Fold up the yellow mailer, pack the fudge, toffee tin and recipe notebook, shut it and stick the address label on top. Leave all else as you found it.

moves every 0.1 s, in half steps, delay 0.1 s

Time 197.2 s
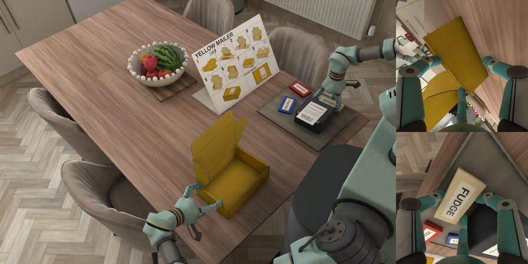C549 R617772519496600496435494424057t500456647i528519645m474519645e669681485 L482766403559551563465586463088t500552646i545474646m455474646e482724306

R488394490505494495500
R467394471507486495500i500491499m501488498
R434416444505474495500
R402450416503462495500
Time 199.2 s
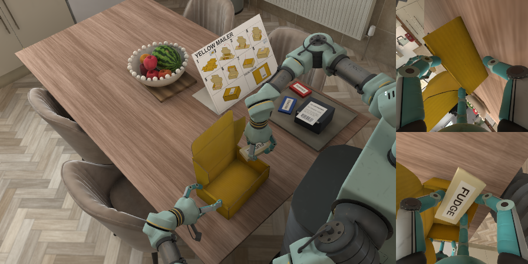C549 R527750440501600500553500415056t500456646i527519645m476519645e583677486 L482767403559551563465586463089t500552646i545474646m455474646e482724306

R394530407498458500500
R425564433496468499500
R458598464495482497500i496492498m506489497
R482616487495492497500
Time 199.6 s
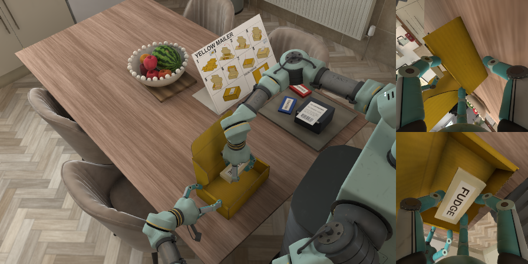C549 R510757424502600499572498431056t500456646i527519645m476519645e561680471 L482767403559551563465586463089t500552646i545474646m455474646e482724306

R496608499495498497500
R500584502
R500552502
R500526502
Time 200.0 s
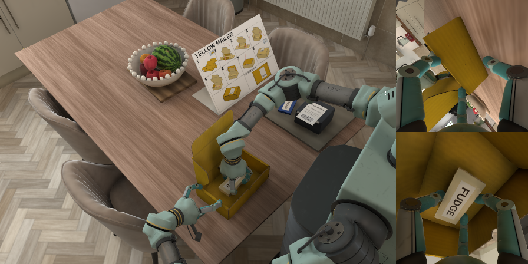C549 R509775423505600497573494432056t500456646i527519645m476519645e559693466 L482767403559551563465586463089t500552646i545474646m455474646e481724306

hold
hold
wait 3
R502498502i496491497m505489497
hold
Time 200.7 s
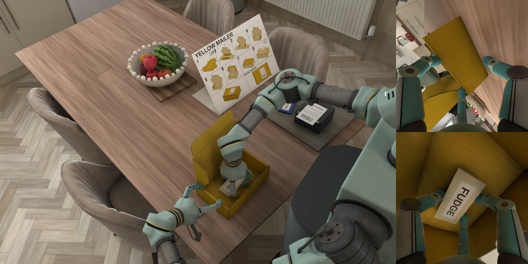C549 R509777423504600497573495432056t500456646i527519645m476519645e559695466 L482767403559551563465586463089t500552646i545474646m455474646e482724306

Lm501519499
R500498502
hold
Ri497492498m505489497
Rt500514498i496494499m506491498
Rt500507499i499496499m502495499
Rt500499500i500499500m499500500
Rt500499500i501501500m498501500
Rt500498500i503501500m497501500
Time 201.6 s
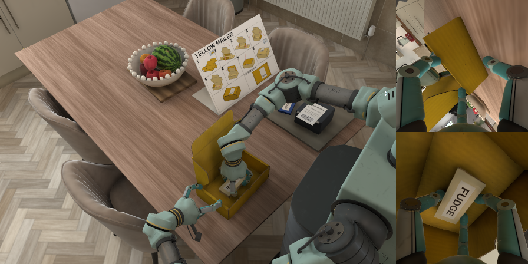C549 R509777424504600497573495432057t500455647i527519645m475519645e559695466 L482767403559551563465586463089t500552646i545474646m455474646e482724306

Rt500497500i504502500m496502500
Rt500492500i513506501m486506501
Rt500487500i518508501m481508501
Rt500492500m483506501
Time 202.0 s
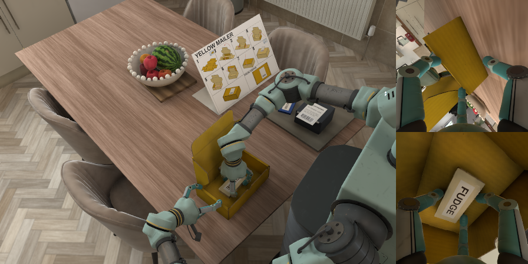C549 R509777424504600497573495432067t500450647i532521645m470522646e559695466 L482767403559551563465586463089t500552646i545474646m455474647e482724306

Rt500498500
Rt500502500i504501501m495501500
hold
hold
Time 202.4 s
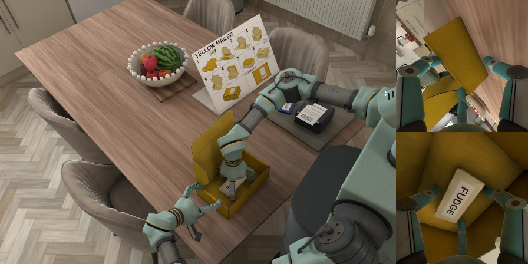C549 R509777424504600497573495432095t500444647i548528647m453528647e559695466 L482767403559551563465586463089t500552646i545474646m455474647e481724306

Ri501500500
Li493526497
R500468500500500502500
R502418500503500504500
R507374509505498505500
R520358525505496505500
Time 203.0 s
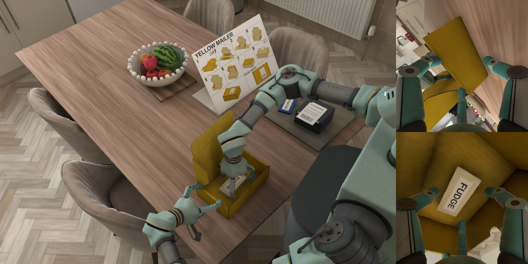C549 R509769424503600498573497432095t500444647i548528647m453528647e559692467 L482767403559551563465586463089t500552646i545474646m455474646e481724306

R545384554505490503500
R573428588502482502500
R595468615500478500500
R603490628500474500500
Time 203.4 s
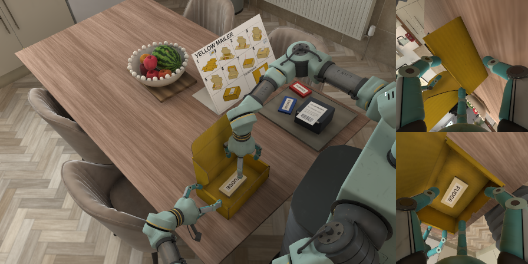C549 R517751434500600500578500437095t500444647i548528647m452528647e567676476 L482767403559551563465586463089t500552646i545474646m455474647e481724306

R605496629500474500500
R603498628500474498500
R601496628500474498500
R599498630500474498500 Li494526497
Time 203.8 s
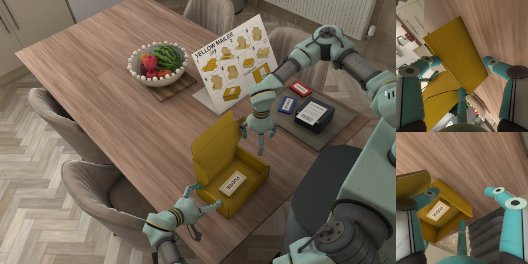C549 R535750457500600500587500450095t500444647i548528647m452528647e590672490 L482766403559551563465586463088t500552646i545474646m455474647e481724306

R596498633500474500500e634478528
R594500635500474500500e622486517
R592500635500474500500e617492510
R590500636502474498500e606494504
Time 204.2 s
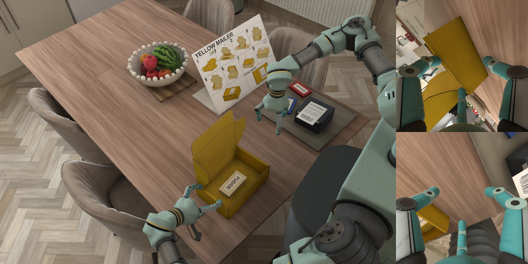C549 R552750480500600500594500465095t500444647i548528647m452528647e614669496 L482766403559551563465586463088t500552646i545474646m455474647e481724306

R590500638502474498500
R589500638502474500500
R590500636500474500500
R588500636502474500500
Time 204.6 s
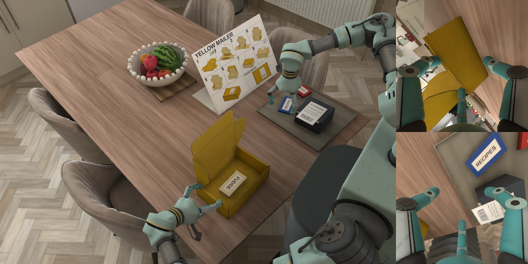C549 R568750504500600500598500479095t500444647i548528647m452528647e632669496 L482766403559551563465586463088t500552646i545474646m455474646e481724306

R590500636502474498500
R590500636502474498500 Li494525498
R588504634500474500500
R588514632500474500500
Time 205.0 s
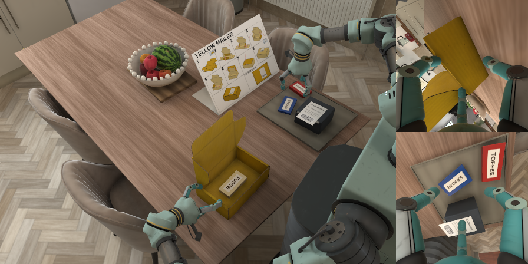C549 R584751529500600500600500495095t500444647i548528647m452528647e641670495 L482766403559551563465586463088t500552646i545474646m455474646e481724306

R570548608502478500500
R545594570
R521600533504492499500
R506568511
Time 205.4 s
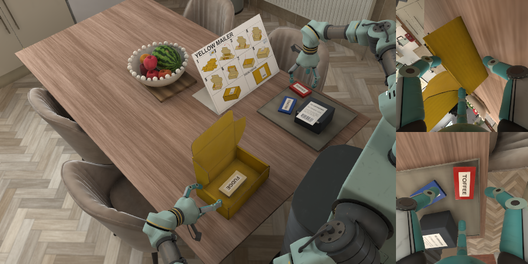C549 R595761546500600499600500506095t500444647i548528647m452528647e638676496 L482766403559551562465586463088t500552646i545474647m455474646e481724306

hold
hold
hold
hold
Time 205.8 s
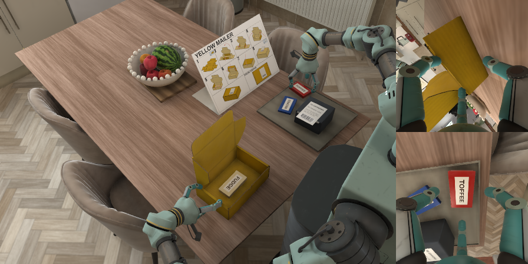C549 R595767547500600500600500507095t500444647i548528647m452528647e635680496 L482766403559551562465586463088t500552646i545474647m455474646e481724306

Li494525497
hold
R497496494
hold
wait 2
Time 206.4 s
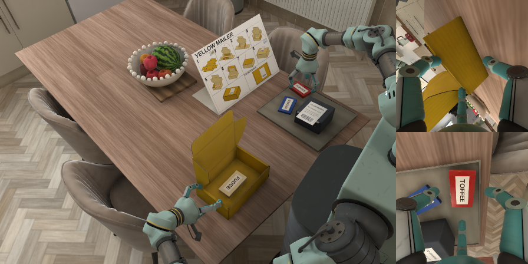C549 R595767547500600501600500507095t500444647i548528647m452528647e636680496 L482766403559551562465586463088t500552646i545474647m455474646e481724306

R498502498m501499500
R495524497t500505500i496498500m504497500
R493548497
R493552497i496498500m504498500
R496540499500502500500t500503500i496497500m504498500
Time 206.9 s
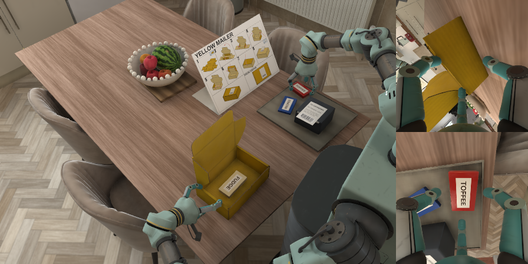C549 R595772546500600500600500507088t500448647i545526647m456525647e634682496 L482766403559551562465586463088t500552646i545474646m455474647e481724306

R498520498t500504500i496497500m504498500
Rt500504500i496497500m504497500
Rt500505500i496497500m504497500
Rt500505500m504498500
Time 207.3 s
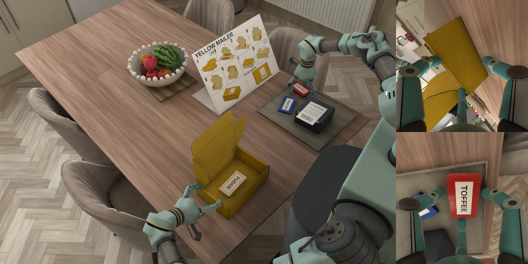C549 R595776547500600501600500506079t500452647i543525647m460523647e632686496 L482766403559551563465586463088t500552646i545474646m455474647e481724306

Rt500505500i496498500m505498500
Rt500505500i496498500m505498500
Rt500505500i496498500m504497500
Rt500505500i496498500m504497500
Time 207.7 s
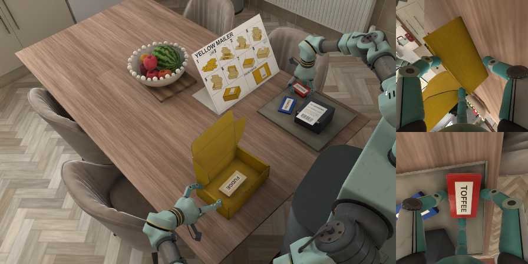C549 R595776547500600501600500506070t500458647i540523647m465521647e632686496 L482766403559551563465586463088t500552646i545474646m455474647e481724306

Rt500505500i496498500m504497500
Rt500506500i496497500m501500500
Rt500506500i499500500m499501500
R500490498t500503499i496498499m505497499 Lm502519499
R500456498t500507498i490494498m512493497e507470503
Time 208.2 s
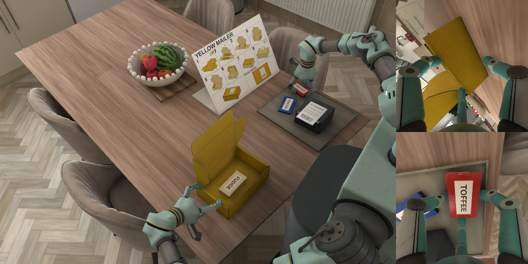C549 R595776546500600500600500506063t500464647i538522647m466519647e632686496 L482766403559551563465586463088t500552646i545474646m455474647e481724306

R498416498t500510496i484489496m517490495 Li495525497
R493384495m514492495
R489378483500504498500t500511497m509495497
R468398448500514498500t500511497i487489496m505498499
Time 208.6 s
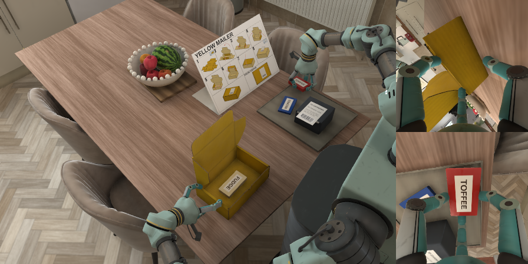C549 R594765546500600501600500506054t500465646i535522646m475514645e636678496 L482766403559551563465586463088t500552646i545474646m455474646e482724306

R444428412500526498500i487488496m503499500
R422460381500534500500i488487496m504499499
R412480368500540500500
R409492360498542500500i490486497
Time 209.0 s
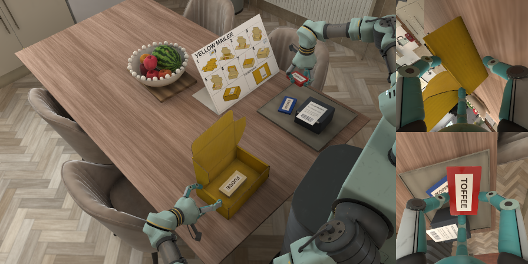C549 R587751534500600501600500494053t500466646i534523646m475514645e641671495 L482766403559551563465586463088t500552646i545474646m455474646e482724306

R407496359498542500500
R409496358498542500500e446490506
R409496358500542500500t500510497i489486496e430492507
R409494358500544500500 Li495524498
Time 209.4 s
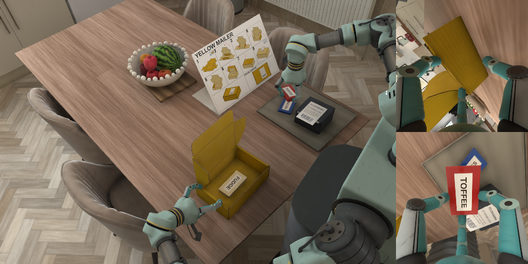C549 R571750510500600500595500470053t500466646i536522647m476515645e636670496 L482767403559551563465586463088t500552646i545474646m455474646e481724306

R409496358498544500500i489486496m502498500
R407496361498542500500
R407498361498542500500
R404498363500542500500
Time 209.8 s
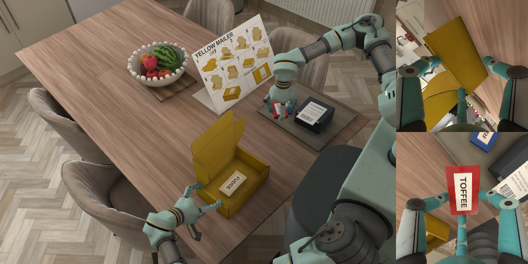C549 R556750485500600500584500446054t500465646i536521647m476514645e621669496 L482767403559551563465586463089t500552646i545474646m455474646e481724306

R400498366500544500500i489485495m501500499
R396498369500544500500e357514464
R393500371498542502500e359514453
R391500373498542502500e357520442 Lm501519499
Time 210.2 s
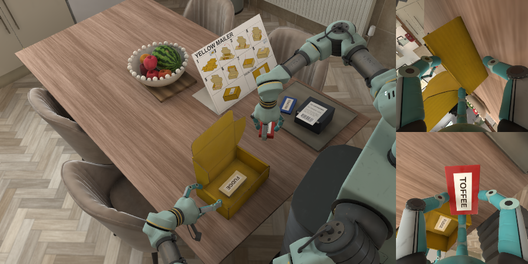C549 R539750462501600501568500427054t500465646i537520646m476515645e598672492 L482767403559551563465586463089t500552646i545474646m455474646e481724306

R387502376500542500500t501511497i488487496m500499500e362526431 Li494525498
R386498378500542500500e364522420
R388508382500542500500
R403528396500536502500
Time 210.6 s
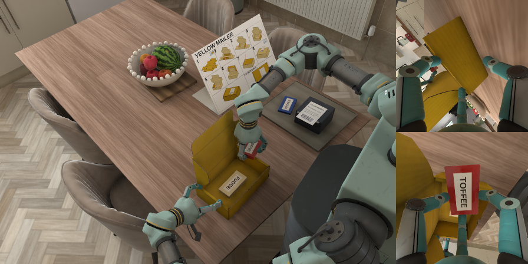C549 R519750440501600500548500412054t500465646i537520646m476515645e573675481 L482767403559551563465586463089t500552646i545474647m455474647e482724306

R422554417500528502500
R451586449500518502500 Li494525497
R478602477
R495592497t501511497m499500501
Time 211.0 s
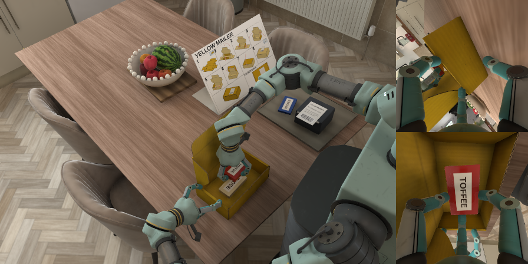C549 R505758424501600500530500405054t500465646i537521646m476514645e557683467 L482767403559551563465586463089t500552646i545474647m455474647e481724306

R500568502
R500538502t500510497i487489496m507496497
hold
Ri488487496m503498498
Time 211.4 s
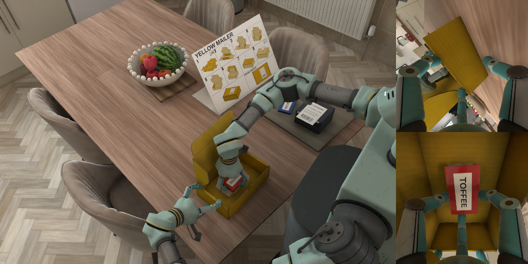C549 R504772423500600500529500404054t500465646i536521646m476514645e557693464 L482767403559551563465586463089t500552646i545474646m455474647e481724306

Li495525497
hold
R500500502498500500500t500508498i491491498m501499500
Rt500503499i497497499m501500500
